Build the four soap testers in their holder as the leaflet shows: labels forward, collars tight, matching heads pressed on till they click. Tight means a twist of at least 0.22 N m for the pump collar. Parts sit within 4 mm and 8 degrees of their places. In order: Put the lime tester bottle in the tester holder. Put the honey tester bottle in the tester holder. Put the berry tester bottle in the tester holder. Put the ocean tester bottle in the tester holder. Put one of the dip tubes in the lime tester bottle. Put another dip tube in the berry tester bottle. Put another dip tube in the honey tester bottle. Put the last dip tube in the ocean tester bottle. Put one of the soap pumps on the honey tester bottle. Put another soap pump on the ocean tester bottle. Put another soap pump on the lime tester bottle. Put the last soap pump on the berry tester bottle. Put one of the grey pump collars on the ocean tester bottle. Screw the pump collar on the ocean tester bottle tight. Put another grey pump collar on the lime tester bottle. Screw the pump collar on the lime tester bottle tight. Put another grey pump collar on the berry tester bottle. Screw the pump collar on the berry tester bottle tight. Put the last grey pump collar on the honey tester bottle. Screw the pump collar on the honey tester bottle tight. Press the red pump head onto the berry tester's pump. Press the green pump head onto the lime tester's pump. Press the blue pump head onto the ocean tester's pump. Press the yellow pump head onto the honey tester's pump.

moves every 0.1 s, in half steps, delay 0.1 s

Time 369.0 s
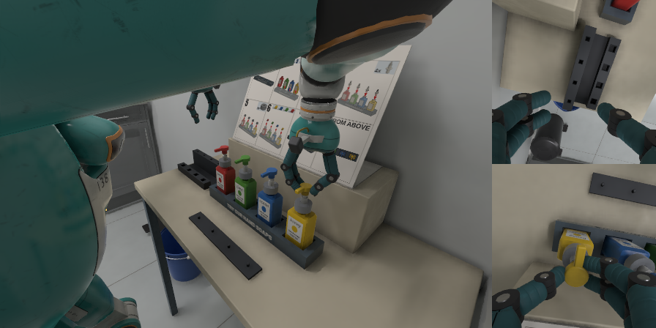C526 R531561348501600503419499558015t500484645i512515645m488516646e509490276 L461553450500600500441500419050t500534645i512467646m488467647e388495464

R500520497t500525488i500482494m500481492
hold
R503502503500500500500
hold
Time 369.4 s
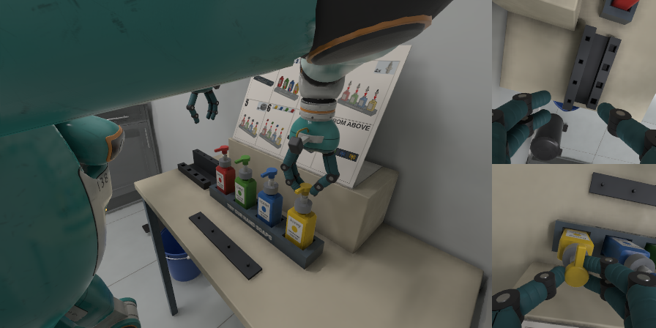C526 R531561348501600504419499558015t500484645i512515645m488516646e509490276 L461553450500600500441500419050t500534645i512467646m488467647e388495464

R502504501
L500500500
hold
hold
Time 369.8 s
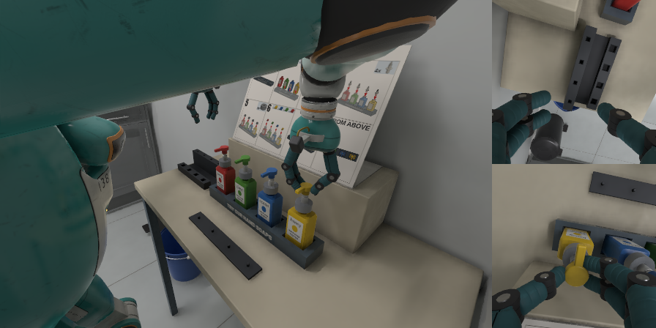C526 R531561349501600504419499558015t500484645i512515646m488516646e509490276 L461553450500600500441500419050t500534645i512467646m488467647e388495464

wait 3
Rt500513495i500490497m500490497
R500504500500502500500t500499500i500499500m500499500
Rt500498500i500501500m500501500
R500506500499502502500t500498500i500503500m500503500
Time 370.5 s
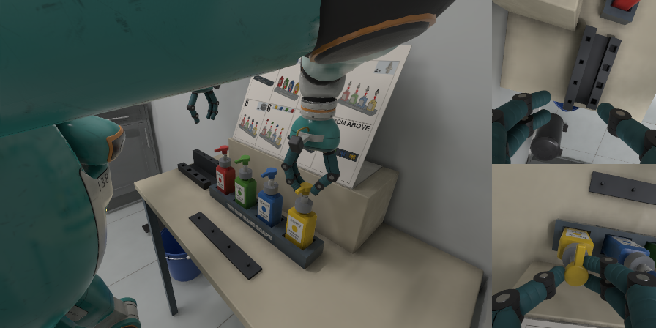C526 R531561348501600504419499559017t500482645i512516646m488517647e509489276 L461553450500600500441500419050t500534645i512467646m488467647e388495464

Rt500497500i500504500m500504500
R500502500t500492500i500509500m500508500
R500482500497500500500t500482500i500519500m500518500
R494460500493498502500t500482500i500518500m500517500
